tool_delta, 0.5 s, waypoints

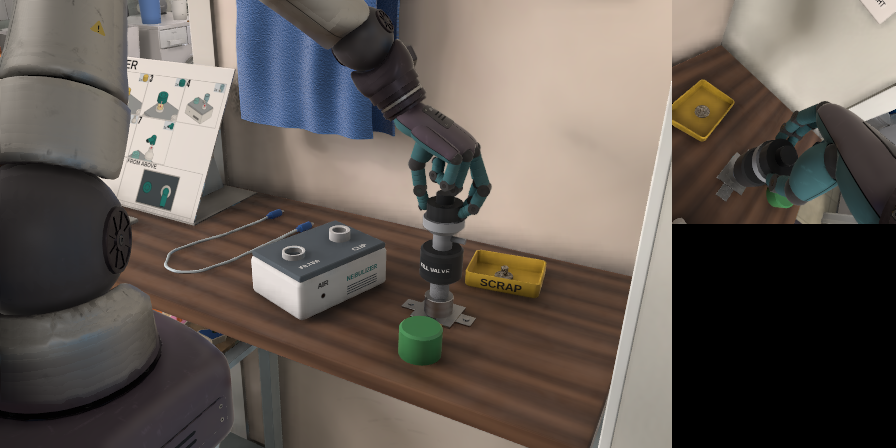R 140 320 785, 0 100 1, 92 1 -38, 38, tips 15 19 124, 23 72 125, 6 73 125, -10 42 56, -22 42 51. Base. Camera 489, 0 41 91, 100 1 0

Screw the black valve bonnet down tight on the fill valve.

R500500501499500629485t504543483i498478493m499477491r500500501l501499501 B500500500
